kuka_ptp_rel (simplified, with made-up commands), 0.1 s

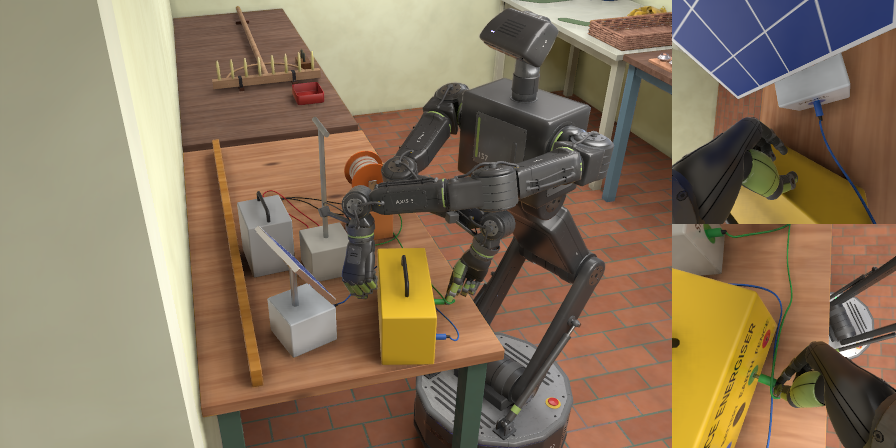R joints 72 -15 -96 85 59 -104 -115, 388 129 874, 72 17 -68, -46 -61 -64, 0, tips 15 41 125, 16 56 126, 6 44 72, -10 40 64, -21 39 58. L joints 96 1 -108 53 91 -85 69, 560 29 936, -47 2 -88, -83 -36 44, 17, tips 14 -24 124, 15 -68 125, 6 -44 75, -10 -40 66, -21 -39 60. Torso joints 425. Base. Camera 1345 998 1891, -50 -69 -53, -80 60 -3

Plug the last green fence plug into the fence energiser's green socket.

R: PTP_REL {A1 -0.04, A2 0.01, A3 -0.05, A4 -0.10, A5 -0.05, A6 0.10, A7 -0.07}
R: SET_middle({middle_x 0.0, middle_y 0.0, middle_z -1.1})
R: SET_ring({ring_x 0.0, ring_y 0.0, ring_z -1.3})
L: PTP_REL {A1 0.05, A2 0.31, A3 -0.01, A4 0.51, A5 -0.05, A6 0.03, A7 0.20}
